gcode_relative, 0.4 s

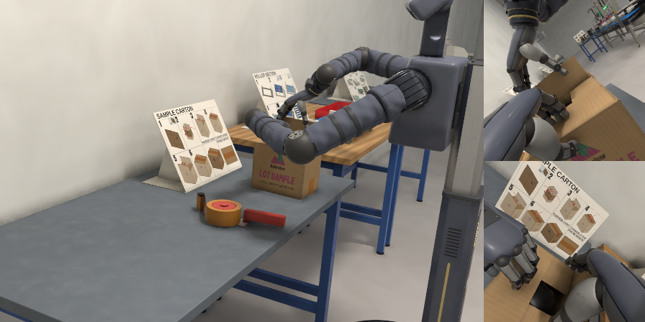R 505 -50 1021, 0 0 -100, 100 -5 0, 96, tips 13 -9 123, 21 106 124, 3 104 126, -13 107 121, -28 105 102. L 500 40 957, -3 -48 -88, 6 88 -48, 39, tips 15 -20 124, 21 -73 126, 4 -75 125, -12 -74 122, -28 -76 109. Base. Camera -274 1869 1446, 44 -86 -27, -88 -47 7

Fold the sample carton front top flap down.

T1 G91 G1 X-6.3 Y-68.2 Z29.3 A0.1 B-0.2 C-1.1 S96.0
T1 M100 (thumb) 1.8 -0.8 0.1
T1 M100 (middle) 0.6 1.4 -0.9
T2 G91 G1 X0.0 Y0.0 Z0.0 A0.0 B0.0 C0.0 S36.4
